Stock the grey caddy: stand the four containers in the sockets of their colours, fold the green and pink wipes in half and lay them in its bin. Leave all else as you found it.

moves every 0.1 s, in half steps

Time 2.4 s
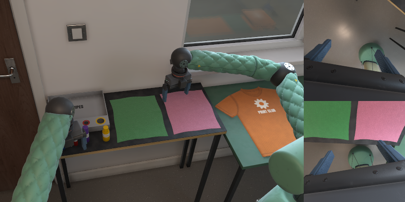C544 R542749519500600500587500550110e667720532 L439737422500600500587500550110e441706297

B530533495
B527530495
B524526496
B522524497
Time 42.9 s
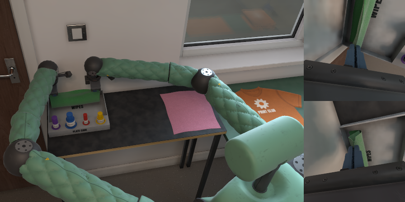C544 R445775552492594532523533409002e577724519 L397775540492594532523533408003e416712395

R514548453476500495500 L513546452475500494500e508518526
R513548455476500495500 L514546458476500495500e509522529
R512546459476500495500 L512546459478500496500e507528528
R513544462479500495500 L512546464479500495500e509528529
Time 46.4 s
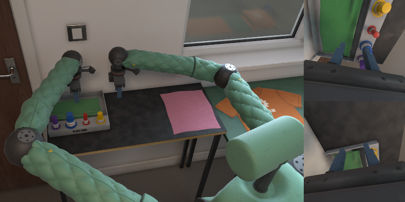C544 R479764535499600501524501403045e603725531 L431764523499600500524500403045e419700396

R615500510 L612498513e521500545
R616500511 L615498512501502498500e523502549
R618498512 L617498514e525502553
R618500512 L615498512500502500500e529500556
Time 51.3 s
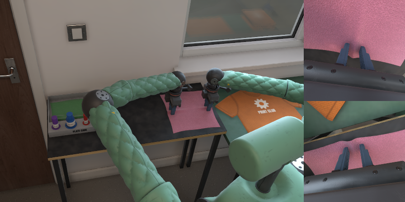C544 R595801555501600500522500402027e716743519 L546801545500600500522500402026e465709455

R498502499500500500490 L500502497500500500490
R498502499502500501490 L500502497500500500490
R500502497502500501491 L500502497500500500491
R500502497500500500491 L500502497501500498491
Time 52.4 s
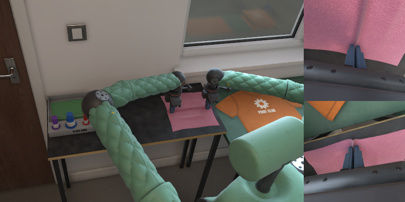C544 R595801555500600500522500402002e716743519 L546801545500600501522501402002e465709454

R498468499 L500468497
R498432499 L500432497e507476500
R500398497 L498398496e506458495
R499384494 L498386493e506454492
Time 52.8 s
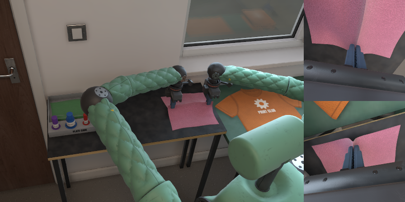C544 R595789556500600500522500402002e716740519 L546789545500600500522500402002e464703453

R492380494 L492380494e504454488
R480386497 L481386496e501462488
R461398499 L462400497e491468481
R441408499 L441408499e483470475
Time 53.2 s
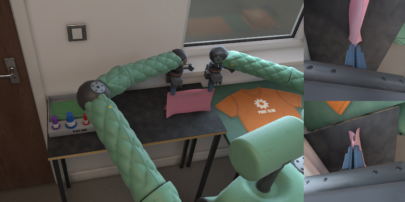C544 R593768555500600500522500402002e711732522 L544768544500600501522501402002e462691447

R417426498504500501500 L417426498504500501500e468480466
R401448499510498503500 L404448496509500502500e457492461
R392468498512498501500 L394468496510498503500e451504459
R390484498510500503500 L390482498510498503500e452510460
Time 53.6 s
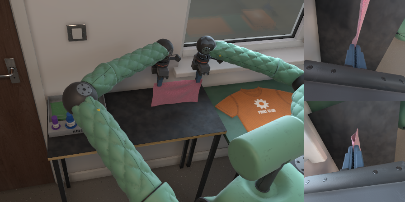C544 R572754556499600505522505403002e693727530 L523754544499600505522506403002e452687437

R388494500510500503500 L388494497509498502500e454516461
R388496500509498502500 L387496499508498503500e454520461
R387494499509498502500 L385496498508498503500e457522464
R385494498508498503500 L386496496508500503500e460520463
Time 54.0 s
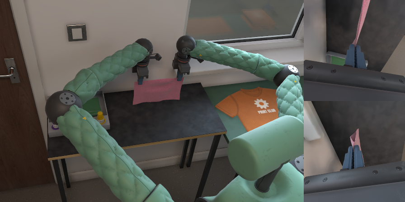C544 R548754556498599511523511403002e671725536 L499754545497599511523511403002e441688426

R390496498508500503500 L389496496509500502500e463522466
R387496499509500504500 L387494499510500503500
R387498499510498503500 L387496499509498504500
R386498500509498502500 L388496497508498503500e470528470
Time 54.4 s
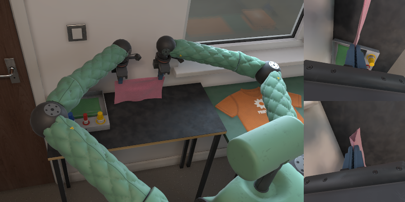C544 R524753556496599517523517404002e650723538 L475754544496598517523518404002e433692416

R386496500510498503500 L387496499509498502500e473524473
R387494502510498503500 L388496500510498503500e475526474
R392496502512500504500 L390496501512500504500e478528479
R390496504512500504500 L389494503512500504500e480530483
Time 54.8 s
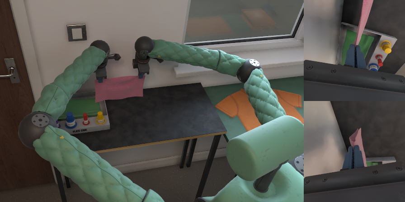C544 R500753556495597523524524406002e627721537 L451753544494597524524525406002e426695407

R389496506512500504500 L389496506512500504500e482532487
R390496508514500505500 L388496507512500504500e485530489
R391498510515500503500 L392498508514500505500e488532493
R393498511515500503500 L391496510515498503500e490532497
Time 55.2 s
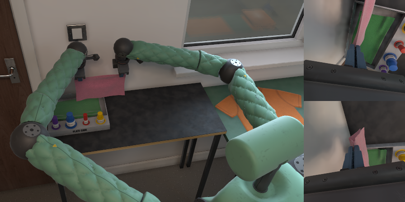C544 R475754558493595532523532408002e605718531 L427753546492594532523533408002e421699401

R391496510515498506500 L391496510515498503500e491534498
R393498511515498506500 L391498510516500505500e491540506
R395502512518500506500 L396502510515500506500e494540508
R406508513516500505500 L407506511515500506500e498538513
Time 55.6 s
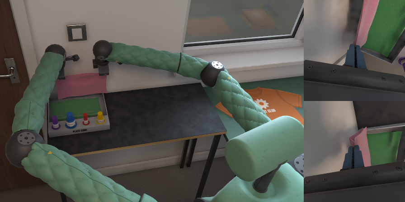C544 R452754560490591541522542412002e584717522 L403754548490590542522543412002e419704397

R437524511510500503500 L436522510e502538521
R471536509 L470536508e505536526
R496526509 L495524506502500501500
hold
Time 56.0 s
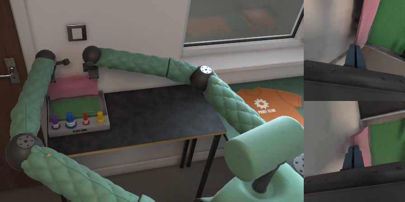C544 R442760562489589545522546414002e574720517 L394760550488588546521547414002e418708398

R506496499502500501500 L504496498
hold
hold
hold
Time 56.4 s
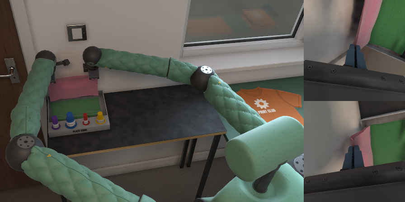C544 R442760562489588546522547414002e574720517 L394760550488588546521547415002e418709398

R504500501 L504496501
R507498500 L506496502
hold
hold
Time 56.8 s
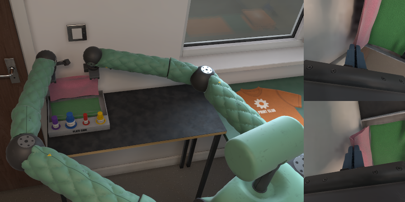C544 R443761562489588546522547414002e575720517 L394761550488588546521547414002e418709398

hold
hold
hold
hold
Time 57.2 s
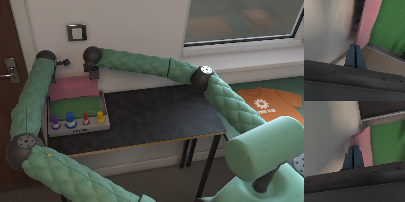C544 R443761562489588546522547414002e575720517 L394761550488588546521547415002e418709398

hold
hold
R504516491 L507514488
R508536479499500502500 L511536475498500499500
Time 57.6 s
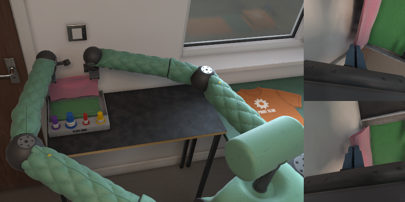C544 R443761562489588546522547414002e575721518 L394761550488588546521547415002e417709397

R512548464488500499500 L511546461490500497500
R514542451481500496500 L514542451479500495500
R517542443476500495500 L517540443475500494500e503510510
R518542439475500494500 L519542440475500494500
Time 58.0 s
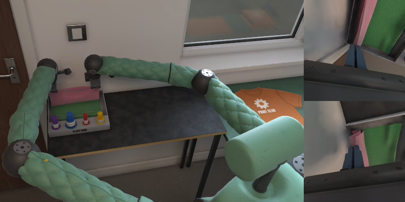C544 R445772552491593535523536410002e577727519 L397772540491593535523536410002e416711394

R517542443478500493500 L519540444476500495500
R516544445478500493500 L516542445476500495500
R514542451478500496500 L515542449479500495500
R514542451478500496500 L514542451479500495500e503518517
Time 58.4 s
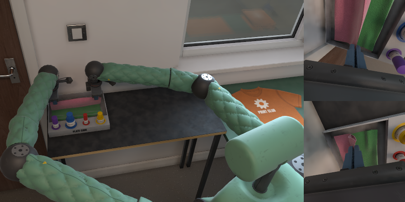C544 R448782541495598520524520405002e578734520 L400781529495598520524520405002e414713391

R514542453479500495500 L513542452479500495500
R515540456479500495500 L513538455479500495500
R514540458479500495500 L514540458479500495500
R510534463482500497500 L512534464482500497500
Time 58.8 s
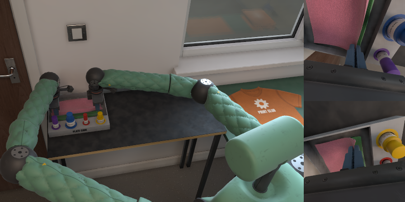C544 R451791532499600505524505403002e578741520 L402791519499600505524505403002e414715391

R508518476490500497500 L507518478490500497500
R506502492 L504502491496500499500
R504496498
hold
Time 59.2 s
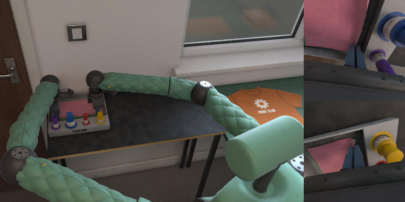C544 R451794529500600500524500403002e578744520 L403794516500600500524500403002e414716391

hold
hold
R501496498
hold
hold
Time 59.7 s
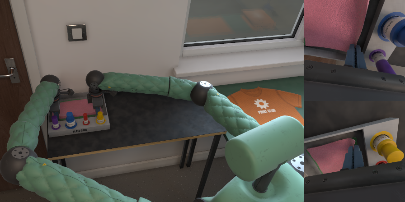C544 R451794529500600500524500403002e578744520 L403794517500600500524500403002e414716391

hold
R504496498500500500522 L501496498500500500522
hold
hold
L504496498
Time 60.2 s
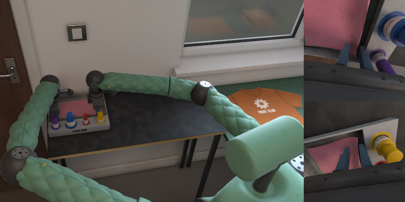C544 R451794529500600500524500403024e578744520 L403794516500600500524500403024e414716391

hold
hold
R504486495 L504486495
R505470489 L504470491e506492509
R507446488499500502507 L504446488500500500507
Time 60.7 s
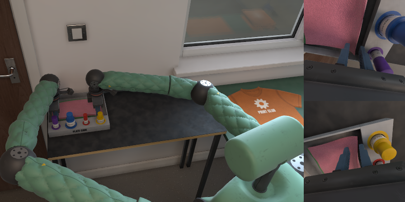C544 R452790527500600500524500403024e579742520 L403790515500600500524500403024e414714390

R504424491 L506424492
R505408494500500500516 L504410495500500500516
R505404494 L504402495e509472514
R505404486500500500514 L506404485499500502514e508468506
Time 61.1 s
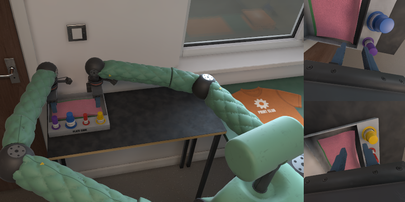C544 R452774526500600500524500403040e579734520 L403774514500600500524500403040e414708387

R510408470 L510406470e503472490
R515416449500500500517 L514414451500500500517e495478469
R519428434 L519428434e490484456
R518442431500500500509e494474495 L520442433500500500509e490490456
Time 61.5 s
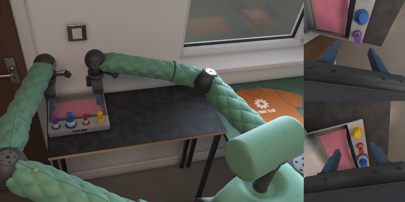C544 R455756515500600500524500403080e579725520 L406756503500600501524501403080e413700377

R517456443e498462496 L517456440e492498464
R513470462e496464495 L511470461e496500482
R507486483 L506486485
L504496498
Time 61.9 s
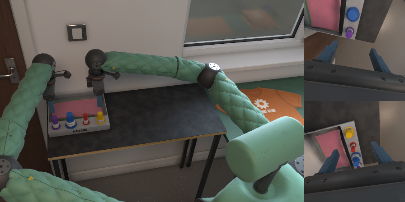C544 R457751509500600500524500403080e581718521 L408751496500600501524501403080e411699369

hold
hold
hold
L505494496
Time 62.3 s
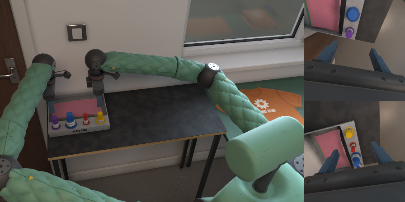C544 R456751509500600500524500403080e581718521 L408751496500600500524500403080e411699369

R505494496 L505492496
L504494495
hold
R501496498
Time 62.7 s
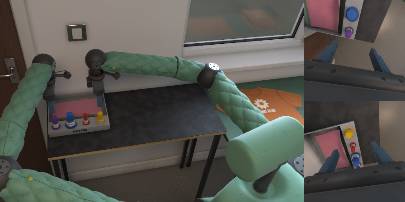C544 R457751508500600500524500403080e581718521 L408751496500600500524500403080e411699368

hold
hold
hold
hold
